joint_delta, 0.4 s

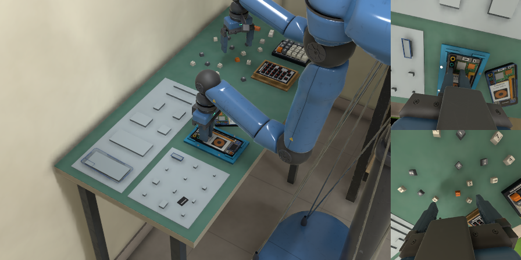R joints 2 26 78 0 -104 28, 587 -236 968, 0 0 -100, -50 -87 0, 94. L joints -6 -1 106 0 -105 10, 427 181 924, 1 1 -100, 8 -100 -1, 16. Torso joints 794. Base. Camera -252 1144 2128, 42 -57 -71, -80 -60 0

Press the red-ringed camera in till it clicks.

R500502500500498500500 L503501503505489501499 T499 B500500500
